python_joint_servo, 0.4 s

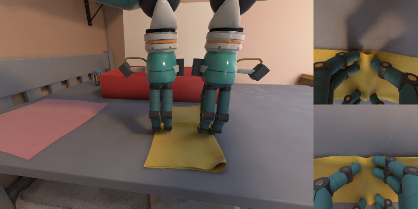R joints 119 49 -99 105 -83 64 78, 467 -57 816, 0 6 -100, -100 0 0, 19, tips 0 -17 144, 12 19 145, -12 18 145. L joints 111 46 -88 104 -89 73 82, 462 34 816, 1 -5 -100, 100 0 1, 16, tips 0 16 143, 12 -18 144, -12 -17 145. Torso joints 402. Base. Head 8 22. Camera 190 13 967, 92 13 -37, 14 -99 0
right.servo_j([2.074, 0.862, -1.730, 1.834, -1.450, 1.122, 1.367])
right.gripper.move(0.019)
right.move_thumb(0.000, -0.017, 0.144)
right.move_index(0.012, 0.019, 0.145)
right.move_middle(-0.012, 0.018, 0.145)
left.servo_j([1.936, 0.808, -1.530, 1.818, -1.559, 1.276, 1.423])
left.gripper.move(0.016)
left.move_thumb(0.000, 0.016, 0.143)
left.move_index(0.012, -0.018, 0.144)
left.move_middle(-0.012, -0.017, 0.145)
torso.move(0.402)
base.move(0.000, 0.000, 0.000)
head.move(0.138, 0.384)

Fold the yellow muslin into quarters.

right.servo_j([2.066, 0.857, -1.731, 1.820, -1.453, 1.119, 1.358])
right.gripper.move(0.000)
right.move_thumb(0.000, -0.002, 0.139)
right.move_index(0.012, 0.006, 0.142)
right.move_middle(-0.012, 0.005, 0.142)
left.servo_j([1.929, 0.805, -1.532, 1.804, -1.566, 1.270, 1.412])
left.gripper.move(0.000)
left.move_thumb(0.000, 0.003, 0.139)
left.move_index(0.012, -0.005, 0.142)
left.move_middle(-0.012, -0.004, 0.142)
